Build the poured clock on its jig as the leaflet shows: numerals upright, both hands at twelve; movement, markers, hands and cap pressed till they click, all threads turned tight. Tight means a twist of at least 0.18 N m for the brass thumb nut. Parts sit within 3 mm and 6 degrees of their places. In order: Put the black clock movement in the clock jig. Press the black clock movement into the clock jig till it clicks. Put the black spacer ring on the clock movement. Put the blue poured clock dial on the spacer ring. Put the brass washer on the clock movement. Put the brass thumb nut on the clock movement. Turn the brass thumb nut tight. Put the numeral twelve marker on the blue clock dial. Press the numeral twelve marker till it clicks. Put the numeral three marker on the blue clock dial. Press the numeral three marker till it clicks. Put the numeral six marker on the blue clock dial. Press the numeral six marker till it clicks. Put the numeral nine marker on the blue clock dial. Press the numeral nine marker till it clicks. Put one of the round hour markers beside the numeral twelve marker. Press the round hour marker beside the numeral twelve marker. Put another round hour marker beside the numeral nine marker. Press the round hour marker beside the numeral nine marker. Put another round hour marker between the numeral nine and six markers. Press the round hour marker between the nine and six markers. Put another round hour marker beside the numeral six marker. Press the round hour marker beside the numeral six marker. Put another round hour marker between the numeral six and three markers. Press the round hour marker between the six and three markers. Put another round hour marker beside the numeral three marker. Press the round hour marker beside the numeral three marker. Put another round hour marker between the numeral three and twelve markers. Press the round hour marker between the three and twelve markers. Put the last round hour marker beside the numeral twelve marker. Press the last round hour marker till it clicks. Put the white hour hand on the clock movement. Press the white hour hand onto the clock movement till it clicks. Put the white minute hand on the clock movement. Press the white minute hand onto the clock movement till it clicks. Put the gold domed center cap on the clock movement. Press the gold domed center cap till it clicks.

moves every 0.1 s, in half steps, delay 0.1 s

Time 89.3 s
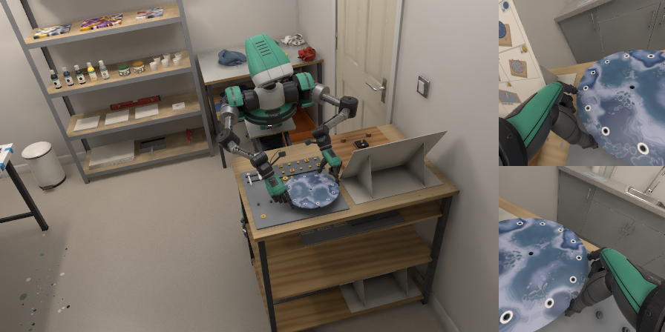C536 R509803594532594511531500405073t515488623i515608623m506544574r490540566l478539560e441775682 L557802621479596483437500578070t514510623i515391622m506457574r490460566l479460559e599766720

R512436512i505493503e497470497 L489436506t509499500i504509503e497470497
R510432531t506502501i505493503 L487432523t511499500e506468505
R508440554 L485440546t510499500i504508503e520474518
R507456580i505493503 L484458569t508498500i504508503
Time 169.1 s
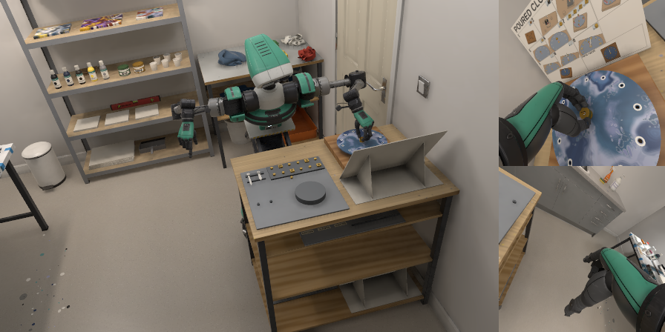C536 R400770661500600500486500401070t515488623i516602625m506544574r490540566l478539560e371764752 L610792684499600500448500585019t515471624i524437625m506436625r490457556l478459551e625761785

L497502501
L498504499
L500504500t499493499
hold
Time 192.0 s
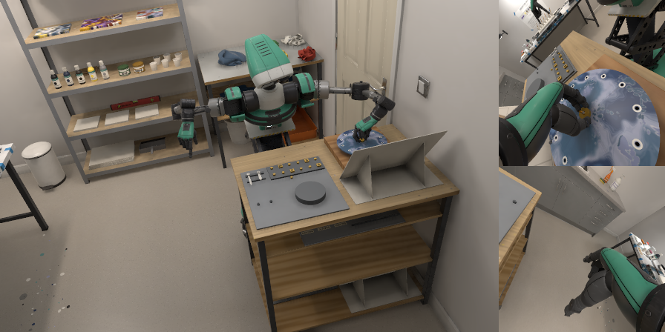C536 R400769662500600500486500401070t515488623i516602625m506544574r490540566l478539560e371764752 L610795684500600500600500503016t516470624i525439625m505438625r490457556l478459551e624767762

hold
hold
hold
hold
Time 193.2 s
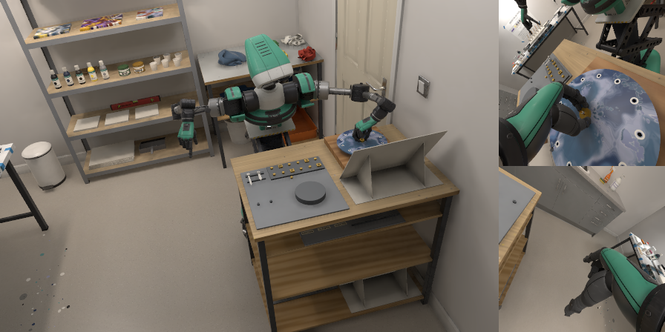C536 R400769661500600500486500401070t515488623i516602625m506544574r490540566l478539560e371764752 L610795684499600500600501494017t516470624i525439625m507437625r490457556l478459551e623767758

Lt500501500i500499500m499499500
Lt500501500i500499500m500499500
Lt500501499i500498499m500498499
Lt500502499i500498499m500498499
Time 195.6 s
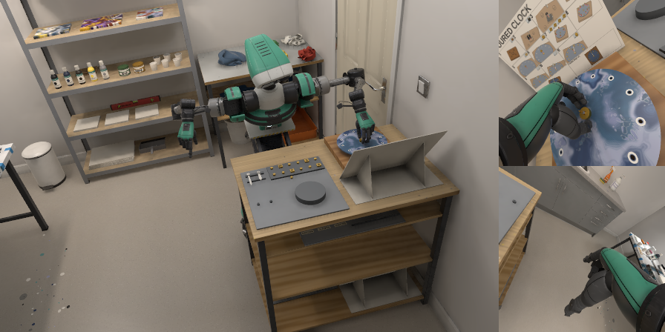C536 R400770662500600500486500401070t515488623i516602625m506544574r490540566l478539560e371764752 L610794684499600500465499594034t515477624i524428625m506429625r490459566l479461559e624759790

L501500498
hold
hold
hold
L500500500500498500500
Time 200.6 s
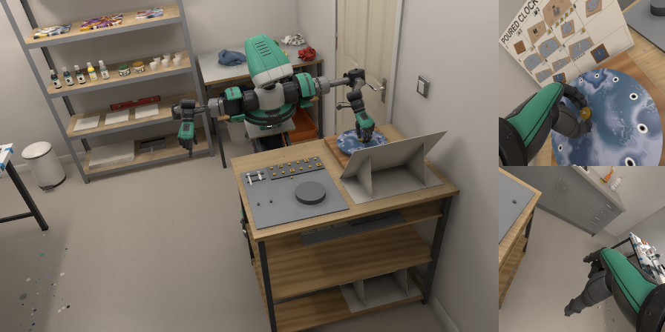C536 R400770661500600500486500401070t515488623i516602625m506544574r490540566l478539560e371764752 L610794684500600500461500592034t515478624i524429626m506428625r490460566l478461559e625759788

L499502502500482500500
hold
hold
hold
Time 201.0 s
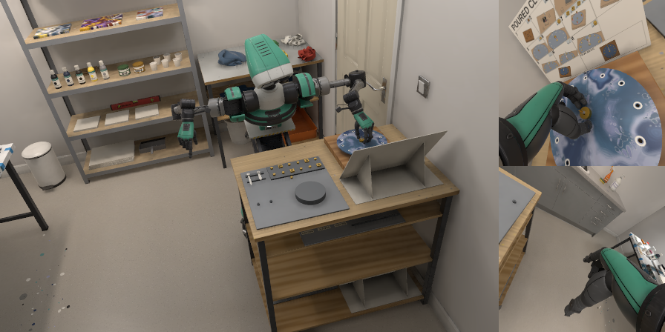C536 R400770661500600500486500401070t515488623i516602625m506544574r490540566l478539560e371764752 L610794684499600500448500585034t515478624i524429626m506428625r490460566l478461559e625760785

L500498500t500498500i500504500m500502500
Lt500492500i500509500m500508500
Lt500489500i500512500m500512500
L500500500t500490500i500506500m500510500
Lt500502500i500501499
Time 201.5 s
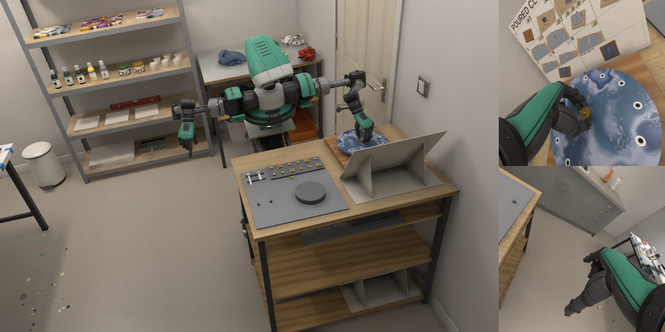C536 R400770661500600500486500401070t515488623i516602625m506544574r490540566l478539560e371764752 L610794684500600500448500585021t515473625i524436626m506436625r490460566l478461559e625761785

Lt501490497i499507498m500504498r500500499
Lt502479493i498513496m500508495r500500497l501499498
Lt503474491i498514496m499510495
L500500500501504498500r500500497l501499497
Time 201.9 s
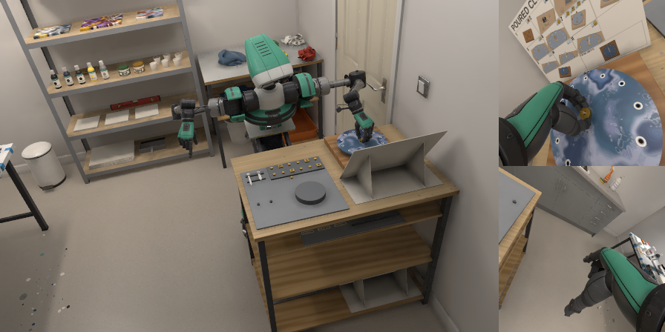C536 R400770661500600500486500401070t515488623i516602625m506544574r490540566l478539560e371764752 L610794684500600500448500585018t514472624i524438626m507438625r490460564l479461558e625761785

L500500500500520500500t504475491i497514495m499511495r500500497
L500500500500538500500t504479493i498512496m500509496r500500497l500500498
L500500500500548500500i498512496m500508497r500500497l500500498
L500500500500550500500i498513496r500500497l500500498
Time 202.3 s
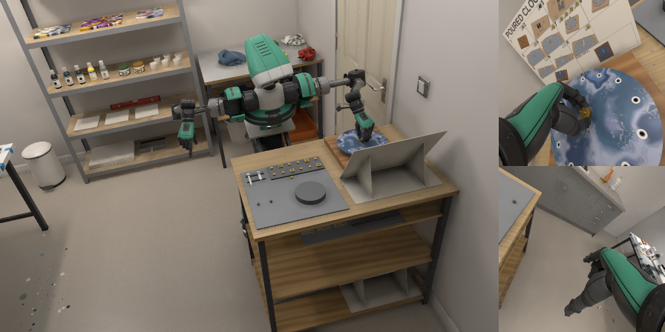C536 R400770661500600500486500401070t515488623i516602625m506544574r490540566l478539560e371764752 L610794684500600500460500592017t516471624i524438626m506439625r490460561l479460555e625759788

L497500501499550502500t499478493i497514495l500499498
L496500500499548502500t498475491i497516494m500507496r500499498l500499498
L500498500500500500500t497473490i498518493m500508496r500499498l500499498
Li498519493
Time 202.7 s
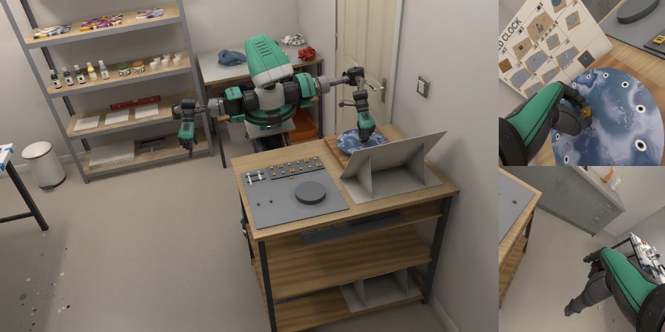C536 R400769661500600500486500401070t515488623i516602625m506544574r490540566l478539560e371764752 L611794684500600500494500600016t519470624i523436626m505441624r490459558l478459553e624757791

L497498501t496474490m500507497r500499499l500499499
Li497518494
hold
Lt497475490i498517494r499499499
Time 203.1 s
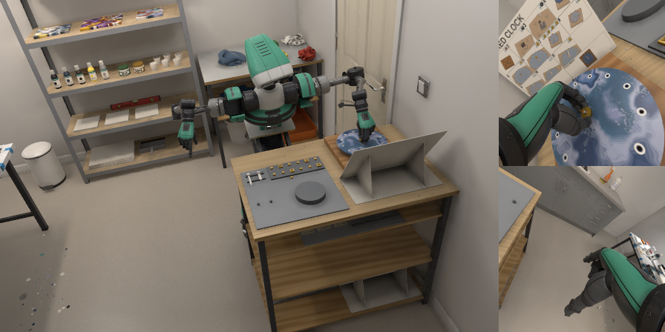C536 R400770661500600500486500401070t515488623i516602625m506544574r490540566l478539560e371764752 L611794684500600500485500599016t517470624i523437626m506441624r490458557l478458551e624757791

L498498499t498488497i499508498m500503499r500499500
L498496499t501500500i499500500m500500499r500501500
Lt501501500i500499500m500499500r500501500
Lt500501500i500499500m500499500
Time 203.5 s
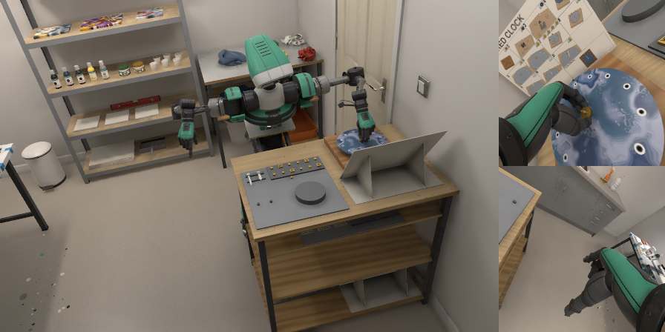C536 R400770661500600500486500401070t515488623i516602625m506544574r490540566l478539560e371764752 L611794684500600500485500599019t517472625i523435626m505440625r490458556l478458551e624758791

Lt500501500i500498500m500498500
Lt500502500m500497500
Lt500500499i500500499m500500499
Lt499504499i500495499m500494500r500500502l500501501
Lt499504500m500492501l500502503
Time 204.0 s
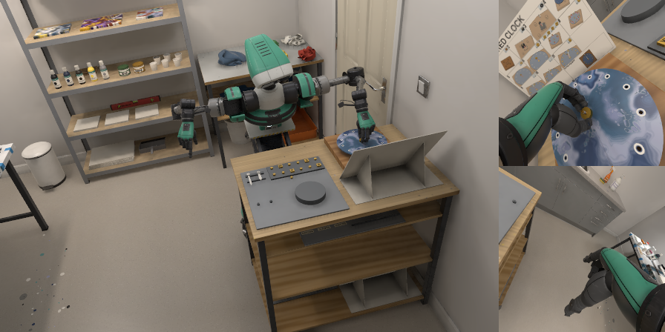C536 R400770661500600500486500401070t515488623i516602625m506544574r490540566l478539560e371764752 L611794684500600500486500599024t517474624i523433626m506437624r490459557l478458551e624758790

Lt498504501r500501506l501502506
Lm501496500r500501504l500500504
L500498500500490500500t499500500m501498500l500500503
L500500500500476500500r500500502l500500502
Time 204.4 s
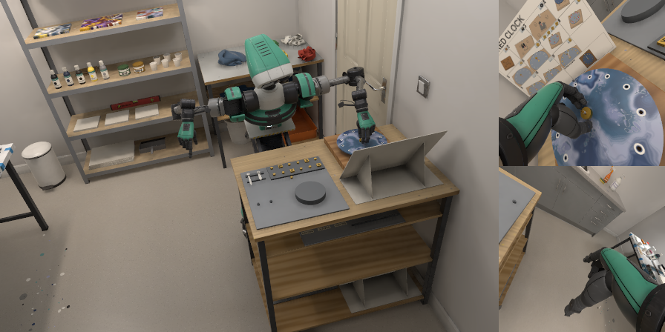C536 R400770661500600500486500401070t515488623i516602625m506544574r490540566l478539560e371764752 L611794684500600500485500599034t516478625i523429625m506429625r490460562l478460556e624758790

L500500500500466500500
L500500500500462500500r500500502
L502500501500462500500r500500502l501500501
L500502500498464499500r500500502
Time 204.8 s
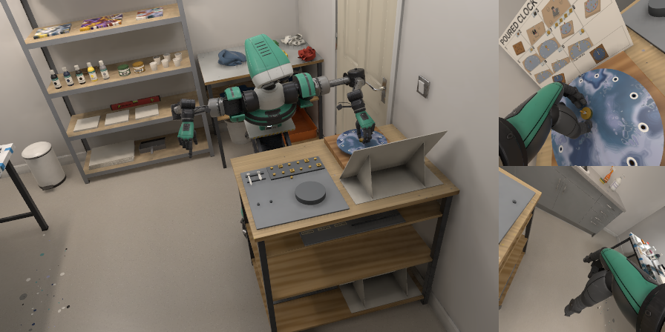C536 R400770661500600500486500401070t515488623i516602625m506544574r490540566l478539560e371764752 L611794684500600500462500592034t516478624i523429625m507429625r490460564l478460558e625759789

L500502500499474497500r500500502
L499500502501488498500l500501501
hold
hold
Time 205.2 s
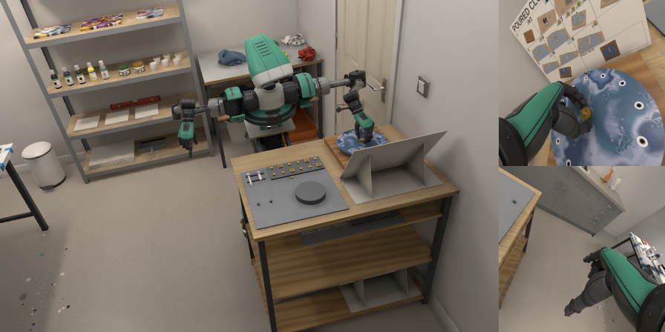C536 R400770661500600500486500401070t515488623i516602625m506544574r490540566l478539560e371764752 L611794684500600500448500585034t516478624i523429625m507429625r490460566l479461560e625760786

L500500500500500500500
L498500499
hold
L497500501
Lt499497500i501503500m500503500
L500500500t499492500i501509500m500508500
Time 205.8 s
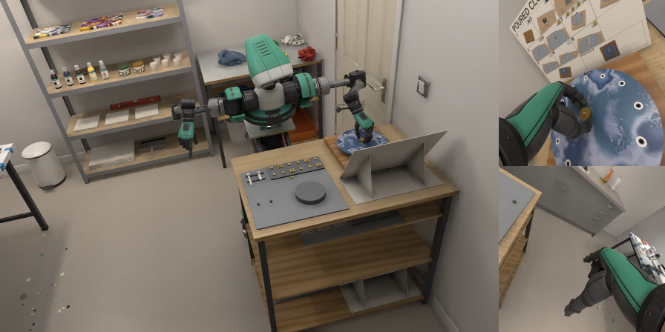C536 R400770661500600500486500401070t515488623i516602625m506544574r490540566l478539560e371764752 L610794684500600500448500585034t516478624i523429625m507429625r490460566l479461560e625761785

Lt500488500i500512500m500512500
Lt500496499i499502499m500502499
Lt501489496i499502498m500502498r500500498l500500498
Lt502479492i498507497m499506496r500500497l501500497
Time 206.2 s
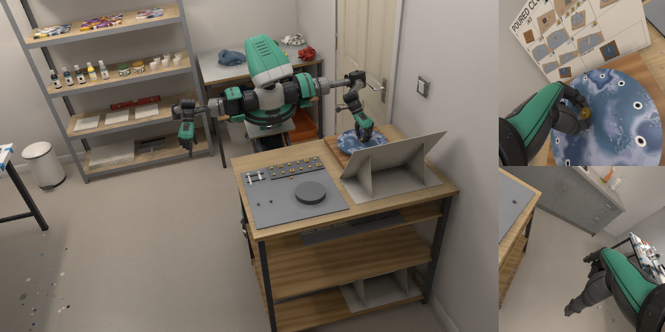C536 R399770662500600500486500401070t515488623i516602625m506544574r490540566l478539560e371764752 L610794684500600500448500585021t515473625i524437626m507437626r490460566l479461560e625761785

L500500500500504500500t503474490i499511496m499510495r500500497
L501498498500520500500r500500497l501499497
L501498498500538500500t503475491i499512496m500511496r500500497
L501498498499548502500t502475491r500500497l500500498
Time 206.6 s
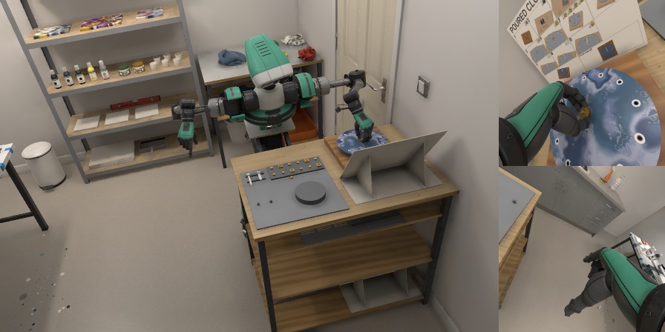C536 R400770662500600500486500401070t515488623i516602625m506544574r490540566l478539560e371764752 L610795684500600500453500588018t515470623i524437624m506437623r490460563l479461556e625760786

L501498498499550502500m500509497r500500497l500500498
L498498499499552502500t500478493i498511497m500506498l500500498
L496498498500552500500t499481493i498510497m500504498r500499497l500499498
L496498498500552500500t498479493i498511497m500505498l500499498
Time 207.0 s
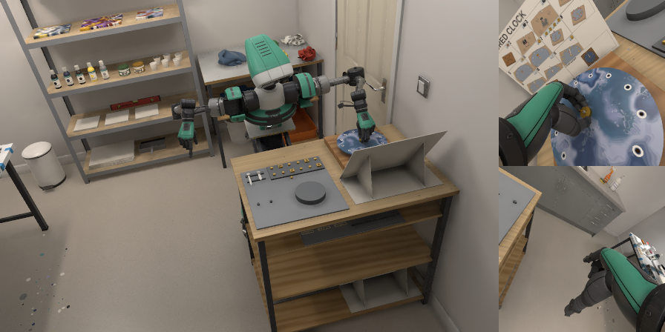C536 R400769661500600500486500401070t515488623i516602625m506544574r490540566l478539560e371764752 L611795684500600500491500600017t517469624i524436625m506439624r490460559l479460553e624757791

L496498500499548502500t498477491i498513495m500506497
L496498500499538502500t498475491i499514495m500507497r499499499l500499499
L494498499500526500500t498476491i499515495
L497498501500488500500r499499499
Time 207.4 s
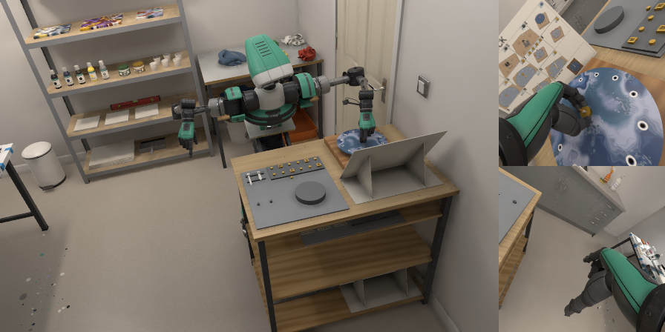C536 R400769661500600500486500401070t515488623i516602625m506544574r490540566l478539560e371764752 L611795684500600500518500598017t517469624i523435625m506439624r490459557l478459551e624758790

hold
L497498501
Lt499476491r500498499
hold
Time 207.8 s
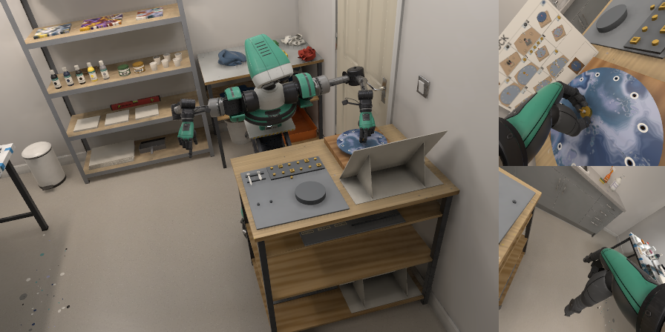C536 R400769661500600500486500401070t515488623i516602625m506544574r490540566l478539560e371764752 L611795684500600500513500599016t516469624i524436625m506439624r490458556l478458551e624757791

L497498501500506500500
L497498501500514500500
L498498499502520501500
L497498501502522501500
L496498500500518500500
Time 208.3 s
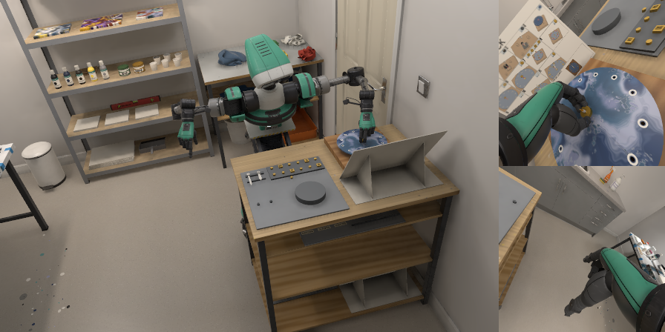C536 R400769661500600500486500401070t515488623i516602625m506544574r490540566l478539560e371764752 L611795684500600500521500598016t516469624i524435625m506440624r490457556l478458551e624758790

L496498500500514500500t497476491m500506497
L497498501500510500500
L497498501500508500500
L497498501500508500500
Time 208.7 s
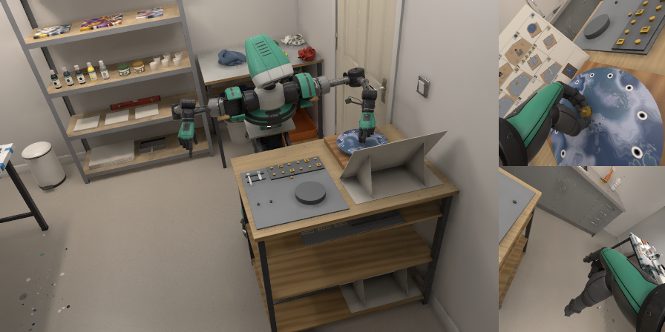C536 R400769661500600500486500401070t515488623i516602625m506544574r490540566l478539560e371764752 L611795684500600500530500595016t516469624i524435625m506440624r490457556l478458551e624758789

L496498500502510501500
L499498502500498500500
hold
hold
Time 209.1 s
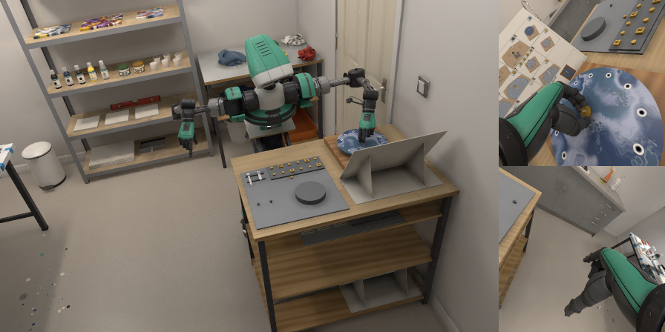C536 R400770661500600500486500401070t515488623i516602625m506544574r490540566l478539560e371764752 L611795684500600500531500595016t515469624i524435625m506440624r490457556l478458551e624758789

L498498499
hold
L498498499500504500500
L498498499500512500500
L498498499500518500500
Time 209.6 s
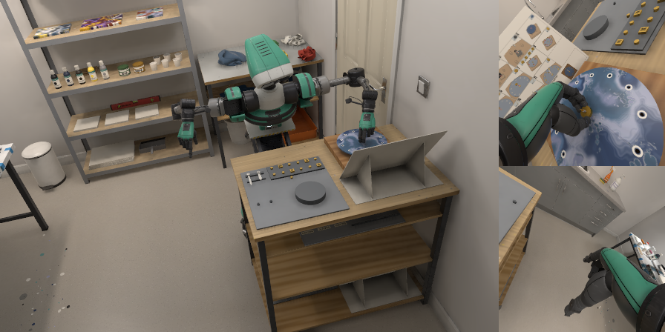C536 R400769661500600500486500401070t515488623i516602625m506544574r490540566l478539560e371764752 L611795684500600500532500595016t515469624i524435625m506440624r490457556l478458551e624758789

L498498499500522500500t497476491m500505498
L497498501500520500500
hold
L500498500500498500500
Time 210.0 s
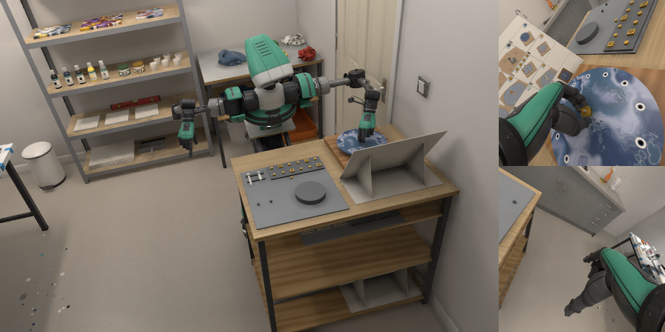C536 R400770661500600500486500401070t515488623i516602625m506544574r490540566l478539560e371764752 L611795684500600500544500590016t515469624i524435625m506440624r490457556l478458551e625760787

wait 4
Lt497482494i498512497m500503499
Lt499494498i500504499m500501499
Lt500501500i500499500m500499500
Lt500501500i500499500m500499500
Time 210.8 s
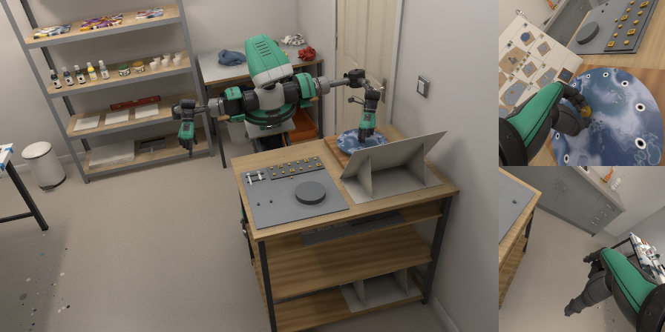C536 R400770661500600500486500401070t515488623i516602625m506544574r490540566l478539560e371764752 L611795684500600500542500591018t515470624i524434625m506439624r490457556l478458551e625759787

L497500501t500501500i500498500m500498500
Lt500502500i500498500m500497500
Lt500506500i500495500m500492500r500501501l500501501
Lt500506500i500496500m500491501r500501502l500501504
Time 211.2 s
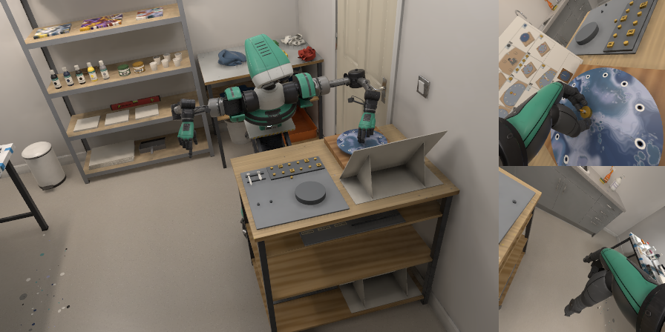C536 R400770661500600500486500401070t515488623i516602625m506544574r490540566l478539560e371764752 L611795684500600500542500591024t515473624i524432625m506436624r490457556l478458551e625759787

Li500498500m500494501r500502506l500501503
Lr500501504l501501506
L500498500r500503504l501501504
L500492500r500502504l501501504
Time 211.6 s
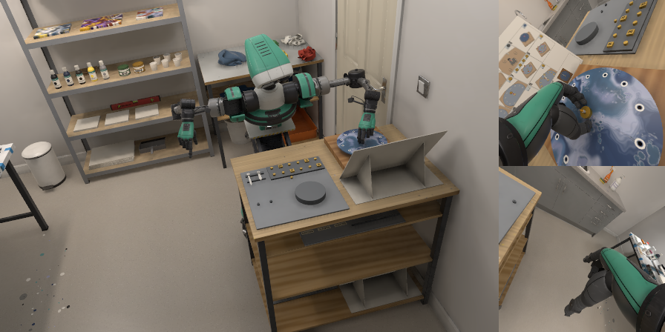C536 R400770661500600500486500401070t515488623i516602625m506544574r490540566l478539560e371764752 L611795684500600500542500591034t515478624i524429625m506429625r490459561l478460557e625759787

L500486500
L500482500
L500484500r500499501
Lr500499501
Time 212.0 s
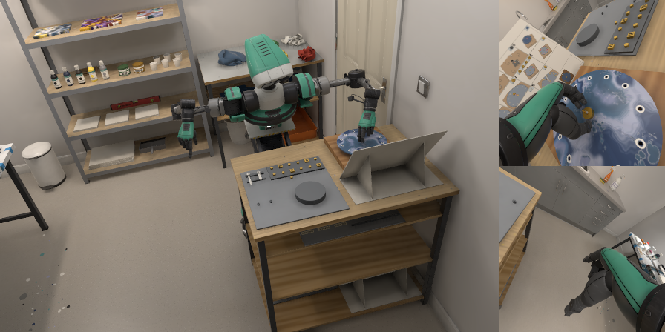C536 R400770661500600500486500401070t515488623i516602625m506544574r490540566l478539560e371764752 L611792684500600500542500591034t515478624i524429625m506429625r490461564l479461559e625760787

Lr500499501
hold
Lr500500501
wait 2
Lt500495500i500506500m500505500
Lt500490500i500511500m500510500
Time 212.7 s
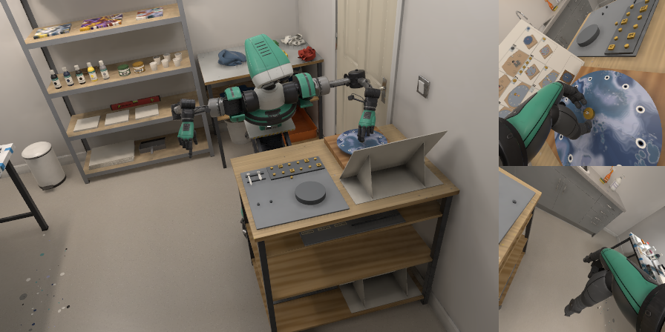C536 R400770661500600500486500401070t515488623i516602625m506544574r490540566l478539560e371764752 L611791684500600500542500591034t515478624i524429625m506429625r490460566l479461559e625760787

Lt500497500i500502500m500501500
Lt501488497i499505498m500505498r500499498l500500498
Lt500498500i500503500m500504500r500499500l500500501
Lm500503501r500500501l500500501
